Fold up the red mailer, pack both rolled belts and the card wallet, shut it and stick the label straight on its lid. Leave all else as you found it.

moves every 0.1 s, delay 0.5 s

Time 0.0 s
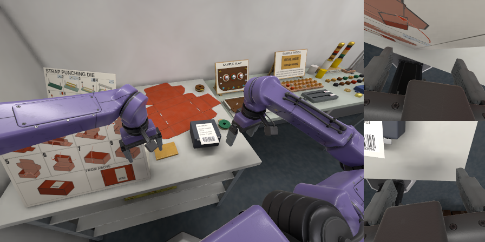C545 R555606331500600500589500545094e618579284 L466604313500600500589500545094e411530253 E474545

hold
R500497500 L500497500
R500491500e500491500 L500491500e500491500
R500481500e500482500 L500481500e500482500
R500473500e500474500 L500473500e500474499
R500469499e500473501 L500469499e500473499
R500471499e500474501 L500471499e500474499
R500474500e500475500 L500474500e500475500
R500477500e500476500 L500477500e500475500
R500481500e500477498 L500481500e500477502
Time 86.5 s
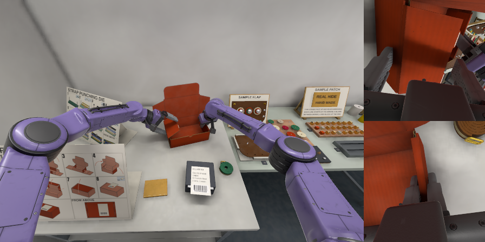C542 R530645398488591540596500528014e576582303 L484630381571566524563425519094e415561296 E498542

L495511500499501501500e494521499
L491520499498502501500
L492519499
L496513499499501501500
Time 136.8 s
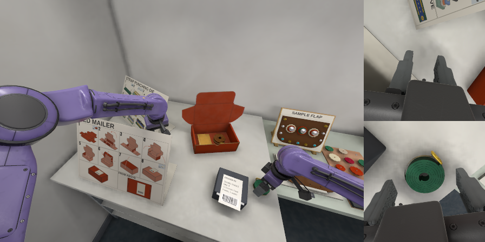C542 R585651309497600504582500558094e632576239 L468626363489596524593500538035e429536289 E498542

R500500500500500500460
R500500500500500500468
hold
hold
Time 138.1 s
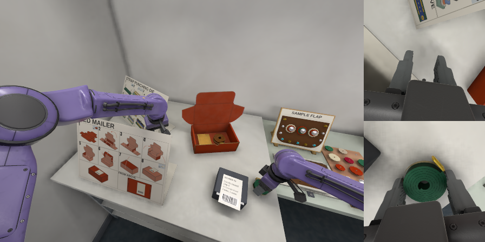C542 R585654309497600505581500558063e632577239 L468626364490596525593500538035e429536289 E498542

R487465516499504500500
R476482530499507500500
R466493542500509500500
R460499550500511500500
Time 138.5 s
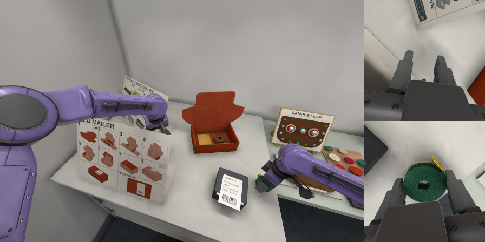C542 R585641309497600505582500558063e632576236 L468626364490596525593500538035e429536289 E498542

R458500552501512500500e476491564
R457500552501512500500e470492562
R457501552501512500500e465495559
R458501552501512500500e461496555
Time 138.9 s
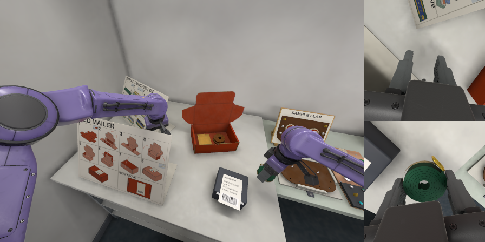C542 R577629318497600504586500552063e630573249 L468626364489596525593500538035e429536289 E498542

R458501552501512501500
R458501552501512501500
R458500552502512500500
R458500553502512500500e445501539
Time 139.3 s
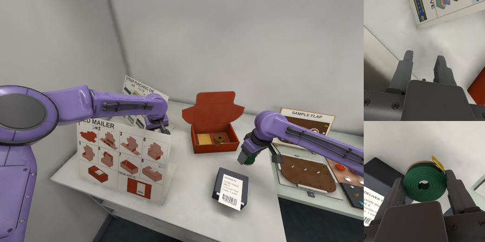C542 R564629334498600504591500540063e620569272 L468626364489596525593500538035e430535289 E498542

R458500552502512500500
R461501548501511500500
R466501542501510500500
R478501527
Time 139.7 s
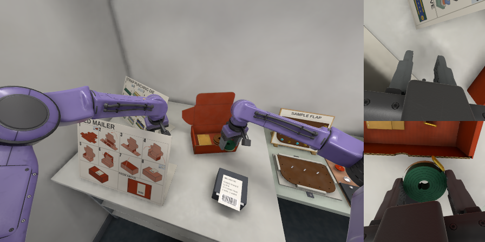C542 R549631353498600504596500526063e603569290 L468627364489596525593500538035e430536289 E498542

R490500513
R500499503501501500500
R502499500
hold
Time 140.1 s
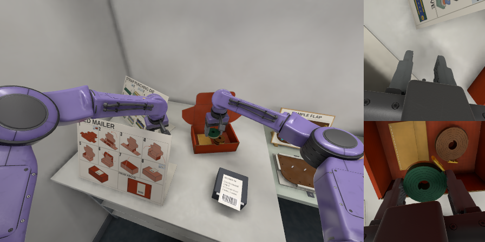C542 R533630372500600505599500511063e581569301 L468626363489596525593500538035e430536289 E498542

R500503500
R499517499
R500534498e502518500
R500547498e499523500
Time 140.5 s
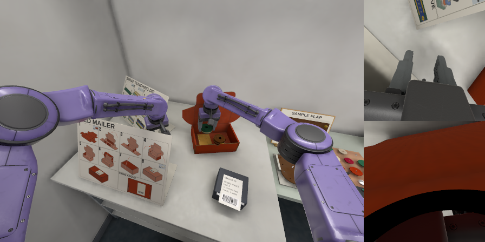C542 R531630376500600506600500508063e576569303 L468626364489596525593500538035e429536289 E498542

R501549499e498526500
R500539500
R500526500
R500512500501500500500
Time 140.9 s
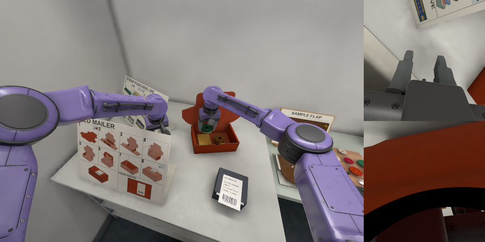C542 R531635376500600505600500508063e577572303 L468626364490596525593500538035e430536289 E498542

hold
hold
hold
hold
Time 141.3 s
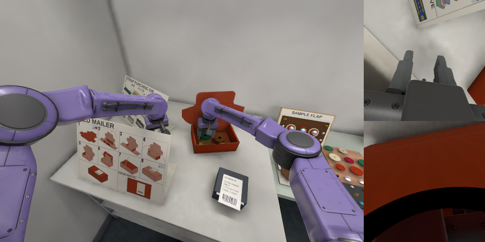C542 R531649375500600505600500508063e575578303 L468625363490596524593500538035e429535289 E498542

hold
R500499500
hold
R500499500
